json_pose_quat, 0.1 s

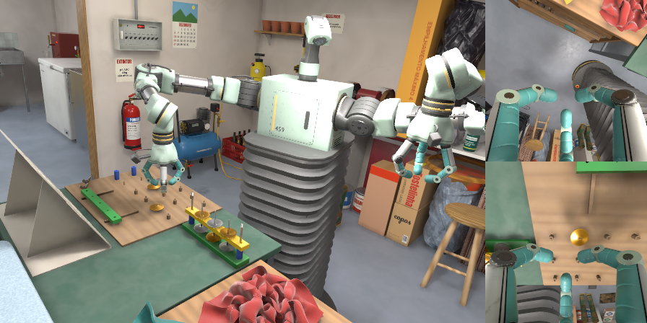R 453 -250 922, -1 0 -100, -69 -72 0, 40, tips 0 -29 132, 24 14 132, -24 14 132. L 323 421 1118, 0 0 -100, 64 -77 0, 31, tips 0 23 132, 20 -12 133, -20 -12 133. Base. Camera 1163 463 1410, -80 -49 -36, -54 84 8
{"right": {"position": [0.453, -0.250, 0.922], "rotation": [0.001, -0.928, 0.374, 0.005], "gripper": 0.040, "thumb": [0.000, -0.029, 0.132], "index": [0.024, 0.014, 0.132], "middle": [-0.024, 0.014, 0.132]}, "left": {"position": [0.323, 0.421, 1.118], "rotation": [0.002, -0.941, -0.340, 0.000], "gripper": 0.031, "thumb": [0.000, 0.023, 0.132], "index": [0.020, -0.012, 0.133], "middle": [-0.020, -0.012, 0.133]}, "base": [0.000, 0.000, 0.000]}

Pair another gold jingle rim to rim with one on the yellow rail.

{"right": {"position": [0.452, -0.278, 0.885], "rotation": [0.000, -0.928, 0.374, 0.003], "gripper": 0.042, "thumb": [0.000, -0.029, 0.133], "index": [0.025, 0.015, 0.133], "middle": [-0.026, 0.015, 0.133]}, "left": {"position": [0.324, 0.421, 1.118]}}
